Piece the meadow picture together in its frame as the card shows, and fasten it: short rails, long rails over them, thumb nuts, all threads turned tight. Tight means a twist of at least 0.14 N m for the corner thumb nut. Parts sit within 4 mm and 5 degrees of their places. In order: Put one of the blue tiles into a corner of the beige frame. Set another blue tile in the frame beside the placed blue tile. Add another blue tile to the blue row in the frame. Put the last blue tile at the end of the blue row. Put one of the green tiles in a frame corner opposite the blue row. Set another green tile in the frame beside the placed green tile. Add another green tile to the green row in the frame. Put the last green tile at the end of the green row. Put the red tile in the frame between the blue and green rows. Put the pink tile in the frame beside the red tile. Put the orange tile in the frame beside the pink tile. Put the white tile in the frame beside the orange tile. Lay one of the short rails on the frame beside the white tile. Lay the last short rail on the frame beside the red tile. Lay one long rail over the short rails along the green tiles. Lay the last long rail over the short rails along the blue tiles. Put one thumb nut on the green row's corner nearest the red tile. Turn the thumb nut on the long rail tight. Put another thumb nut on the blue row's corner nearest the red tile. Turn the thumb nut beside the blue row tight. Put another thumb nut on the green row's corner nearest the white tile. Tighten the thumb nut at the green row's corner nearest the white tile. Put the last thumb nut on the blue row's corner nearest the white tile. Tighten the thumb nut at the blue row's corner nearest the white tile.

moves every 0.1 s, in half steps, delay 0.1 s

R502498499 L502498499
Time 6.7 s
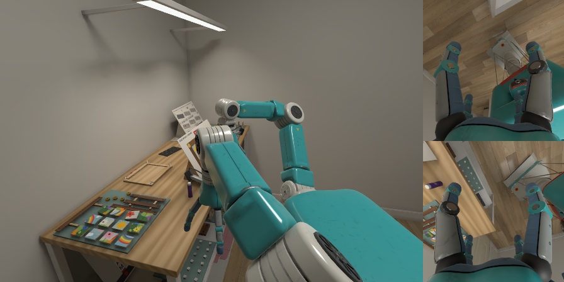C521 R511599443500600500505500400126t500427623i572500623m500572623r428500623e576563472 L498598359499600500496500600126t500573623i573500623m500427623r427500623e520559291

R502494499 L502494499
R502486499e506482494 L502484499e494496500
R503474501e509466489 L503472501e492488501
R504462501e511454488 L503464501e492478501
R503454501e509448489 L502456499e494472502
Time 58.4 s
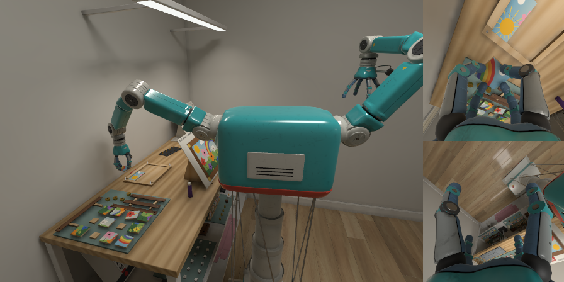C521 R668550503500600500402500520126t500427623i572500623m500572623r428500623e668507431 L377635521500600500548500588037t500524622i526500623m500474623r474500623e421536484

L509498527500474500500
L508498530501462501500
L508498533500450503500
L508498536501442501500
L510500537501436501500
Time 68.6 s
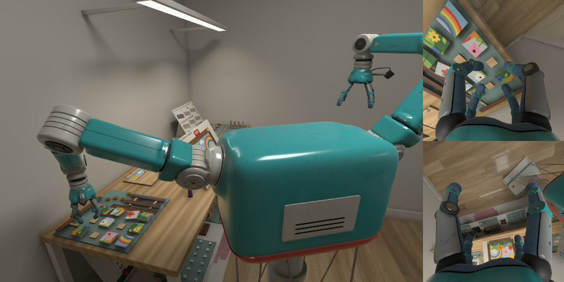C521 R641550471500600500401500485126t500427623i572500623m500572623r428500623e667507404 L380635421500600500473500404049t500531623i531500623m500469623r469500623e414538374

L565498489500580500500
L565500489499584498500
L563504490499584498500
L560510489499582498500
L558520489499582498500
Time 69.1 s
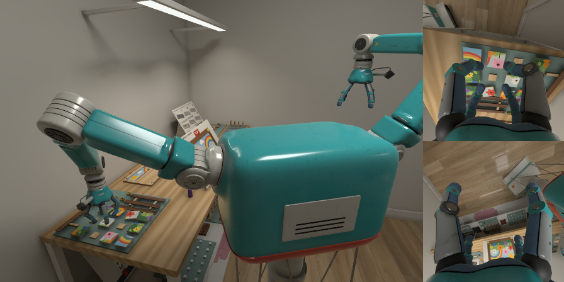C521 R641550471500600500401500485126t500427623i572500623m500572623r428500623e667507404 L397636418499600500415499447049t500531623i531500623m500469623r469500623e418532371

L552530490499578498500
L540538492501570497500
L526542496501562497500
L514540497500548500500
L508534499500536500500
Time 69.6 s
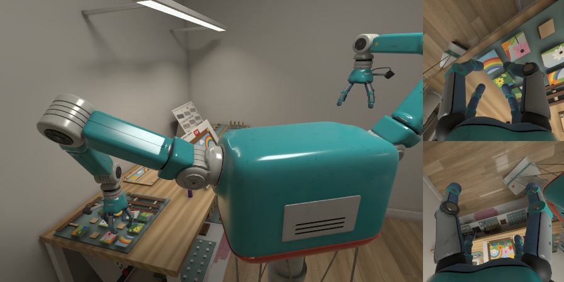C521 R641550471500600500401500485126t500427623i572500623m500572623r428500623e667507404 L409645416500600500401500514049t500531623i531500623m500469623r469500623e416534372

L504526498500520500500
L499520498
hold
hold
L500498500
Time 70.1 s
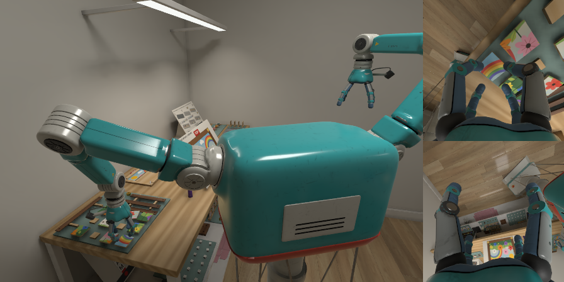C521 R641550471500600500401500485126t500427623i572500623m500572623r428500623e667507404 L410652416500600500405500531049t500531623i531500623m500469623r469500623e413539374

hold
hold
hold
hold
L501514497
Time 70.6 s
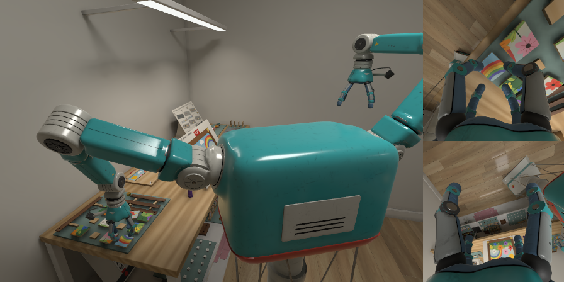C521 R641550471500600500401500485126t500427623i572500623m500572623r428500623e667507404 L410652416500600500405500530049t500531623i531500623m500469623r469500623e413539374

L502530495
L500532496
L501526497
L501514497500498500500
hold
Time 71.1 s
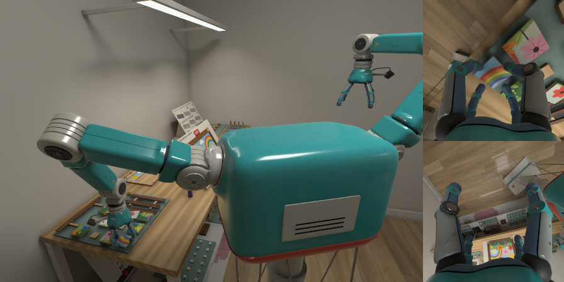C521 R641550471500600500401500485126t500427623i572500623m500572623r428500623e667507404 L410658415500600500405500530049t500531623i531500623m500469623r469500623e411544375

hold
L500498500
Lt500496500i496500500m500504500r503500500
Lt500495500m500505500r504500500
Li496500500m500505500r504500500
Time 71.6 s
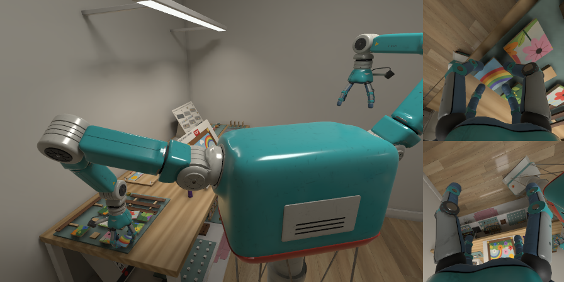C521 R641550471500600500401500485126t500427623i572500623m500572623r428500623e667507404 L410659415500600500404500530048t500531623i531500623m500469623r469500623e411545375

Lt500499500i499500500m500502500r501500500
Lt500496498i494500498m500507497r506500498
Lt500494498i492500498m500509497r508500498
Lt500493498i491500498m500509497r509500498
Li492500498m500508498r507500498
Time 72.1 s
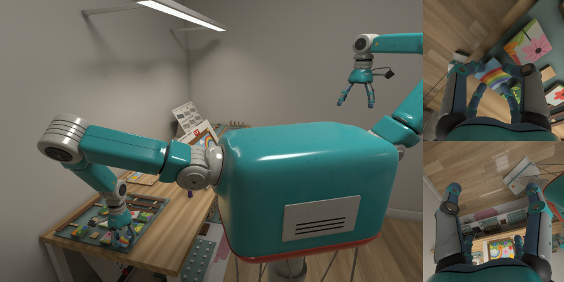C521 R641550471500600500401500485126t500427623i572500623m500572623r428500623e667507404 L410659415500600500404500530039t500526622i527500622m500474622r473500622e411545375

Lt500496499i491500497m500509497r508500498
hold
hold
L500480500
L500454500
L500426500
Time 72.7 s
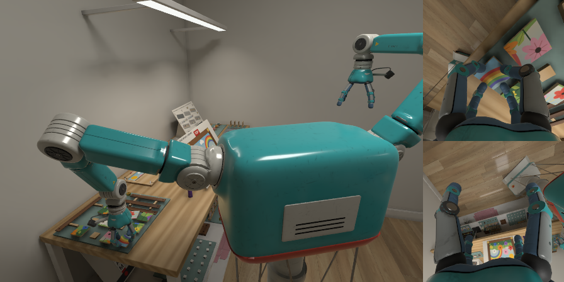C521 R641550471500600500401500485126t500427623i572500623m500572623r428500623e667507404 L410657415500600500404500530037t500524622i527500623m500474622r474500622e411543375

L502408499e537436470
L500412500e537446470
L500428500
L500460500
L500486500
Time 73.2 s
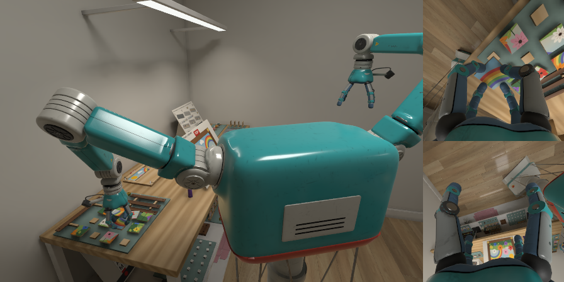C521 R641550471500600500401500485126t500427623i572500623m500572623r428500623e667507404 L410637415500600500404500530037t500524622i527500623m500474622r474500623e420529369

hold
hold
hold
hold
B503500497
B512500490
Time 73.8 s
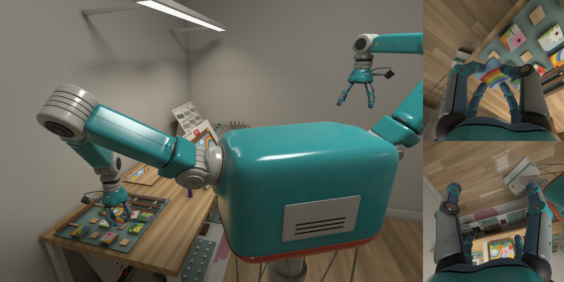C521 R641550471500600500401500485126t500427623i572500623m500572623r428500623e667507404 L410635415500600500404500530037t500524622i527500623m500474622r474500623e421528368

B523500479
L500498511 B535499469
B546499458
R503500505 B554499451
B560498444
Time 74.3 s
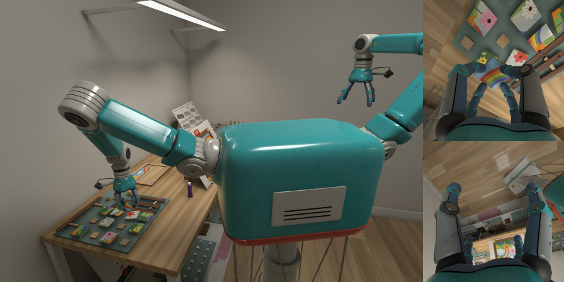C521 R646550479500600501400500493126t500427623i572500623m500572623r428500623e667507410 L412635441500600500407500536037t500524622i527500623m500474622r474500623e419528393

R499498498 L500498500500502500500 B564497441
B565496442
L502498503 B562497443
B557496448
B550495461
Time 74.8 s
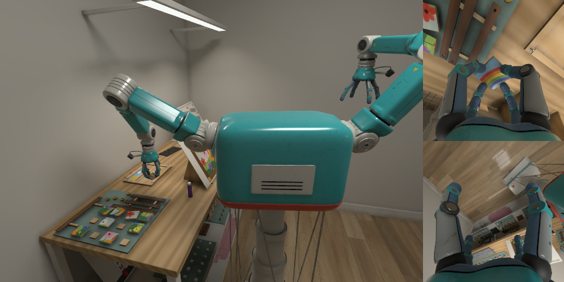C521 R660550493500600500401500513126t500427623i572500623m500572623r428500623e666507420 L422635503500600500417500555037t500524622i527500623m500474622r474500623e420528453

B540494475
R503498497 L502496496 B529494488
R499496496 L497498491 B516493502
hold
hold
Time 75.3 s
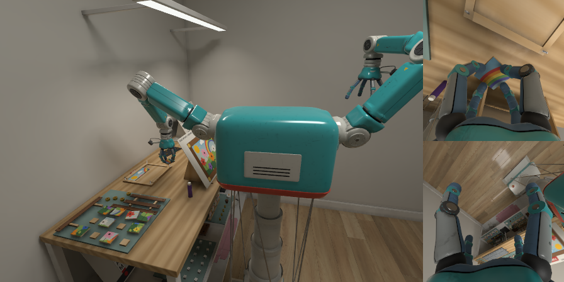C521 R668550499500600500403500525126t500427623i572500623m500572623r428500623e666507426 L434636537500600499424500565037t500524622i527500623m500474622r474500623e425528488

hold
hold
L500498506
hold
hold
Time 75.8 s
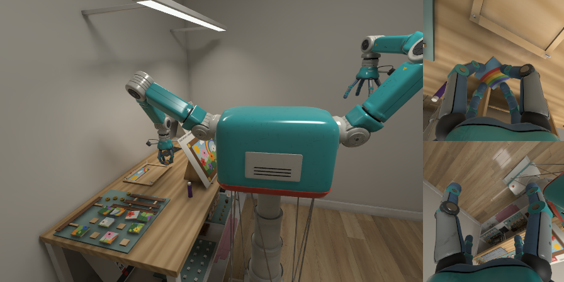C521 R668550501500600500403500523126t500427623i572500623m500572623r428500623e667507428 L432636534500600500423500564037t500524622i527500623m500474622r474500623e425528486

hold
hold
hold
L487498515 B500500500
L470498532500504500500
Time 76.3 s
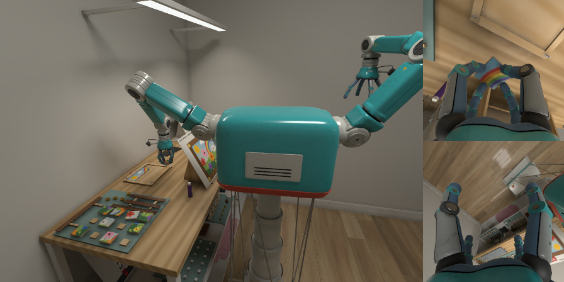C521 R668550500500600500403500523126t500427623i572500623m500572623r428500623e667507428 L432635534500600500423500563037t500524622i527500623m500474622r474500623e425528486

L454498553499520501500
L438498568497538503500
L430498578496556504500
L426498585496570507500
L425498586494580506500
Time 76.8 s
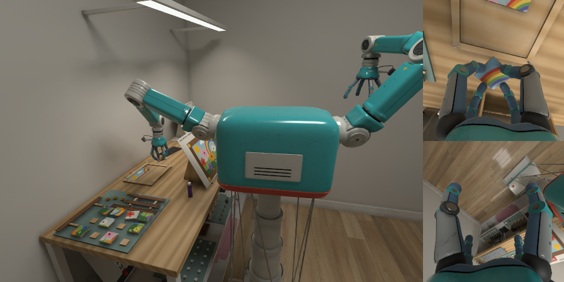C521 R668550500500600501403500523126t500427623i572500623m500572623r428500623e667507428 L419635549498600498442500581037t500524622i527500623m500474622r474500623e420537492

L423500585491584505500
L425510583491580505500
L429522579493574504500
L441544562493562504500
L457562544494548503500
